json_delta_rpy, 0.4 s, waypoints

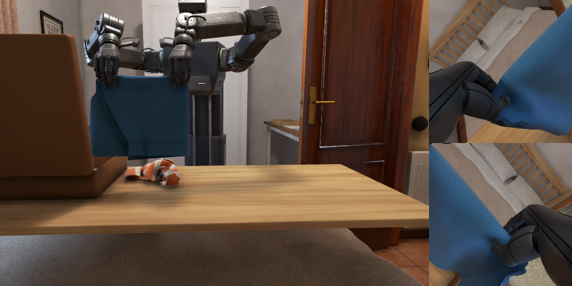R 656 -46 1132, 0 0 -100, 89 46 0, 2, tips 15 38 101, 14 55 105, 3 52 105, -11 49 103, -24 49 92. L 601 128 1131, 0 0 -100, -99 -16 0, 0, tips 18 -41 100, 13 -55 105, 3 -50 105, -10 -47 103, -23 -48 92. Base. Camera 1422 462 1090, -95 -25 -15, -26 97 0

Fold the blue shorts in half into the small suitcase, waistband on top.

{"right": {"position": {"x": 0.2, "y": -3.7, "z": 0.4}, "rotation": {"roll": -0.1, "pitch": -0.1, "yaw": -0.2}, "grip": 0.00, "thumb": {"thumb_x": 3.5, "thumb_y": 25.8, "thumb_z": -16.3}, "index": {"index_x": 2.4, "index_y": -23.2, "index_z": -9.2}, "middle": {"middle_x": 0.1, "middle_y": -10.0, "middle_z": -4.2}, "ring": {"ring_x": 0.5, "ring_y": -1.8, "ring_z": -0.6}, "little": {"little_x": 0.2, "little_y": 0.6, "little_z": 0.0}}, "left": {"position": {"x": -0.2, "y": -1.5, "z": 0.8}, "rotation": {"roll": 0.1, "pitch": -0.1, "yaw": 0.2}, "thumb": {"thumb_x": 0.8, "thumb_y": -24.3, "thumb_z": -16.3}, "index": {"index_x": 3.7, "index_y": 24.0, "index_z": -9.9}, "middle": {"middle_x": 1.5, "middle_y": 9.5, "middle_z": -4.2}, "ring": {"ring_x": 0.1, "ring_y": -0.4, "ring_z": -0.1}}, "base": {"forward": 31.8, "left": -98.1, "turn_left": 0.2}}
